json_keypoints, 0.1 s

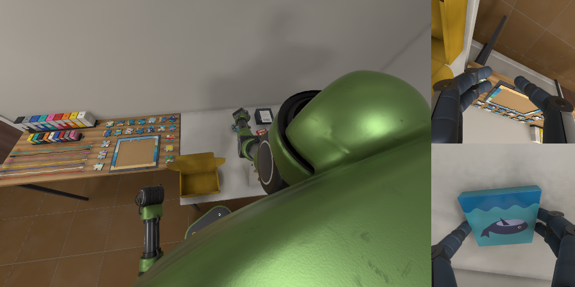R 536 -609 20, 20 -1 -98, 7 100 0, 89, tips 0 -54 145, 12 52 147, -12 52 147. L 420 117 142, 38 -20 -90, 16 98 -15, 32, tips 0 25 145, 12 -24 147, -12 -24 146. Base. Camera 87 -42 949, 40 -30 -86, -59 -80 0
{"right": {"points": [511.7, -607.4, 137.8, 532.5, -663.4, 20.2, 539.9, -554.3, 20.4], "thumb": [0.0, -54.1, 145.5], "index": [11.5, 52.4, 146.6], "middle": [-11.5, 52.4, 146.7]}, "left": {"points": [373.5, 141.0, 250.6, 423.8, 142.5, 138.6, 415.6, 92.1, 146.2], "thumb": [0.0, 25.0, 145.4], "index": [11.5, -24.0, 146.7], "middle": [-11.5, -23.5, 146.2]}, "base": [0.0, 0.0, 0.000]}

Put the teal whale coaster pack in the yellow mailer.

{"right": {"points": [512.1, -607.1, 145.2, 533.4, -655.8, 27.7, 539.8, -561.6, 27.7], "thumb": [0.0, -43.6, 146.5], "index": [11.5, 42.9, 146.7], "middle": [-11.5, 42.8, 146.9]}, "left": {"points": [373.4, 141.1, 250.7, 423.6, 142.8, 138.7, 415.4, 92.0, 146.3], "thumb": [0.0, 25.1, 145.4], "index": [11.5, -24.1, 146.6], "middle": [-11.5, -23.9, 145.8]}}
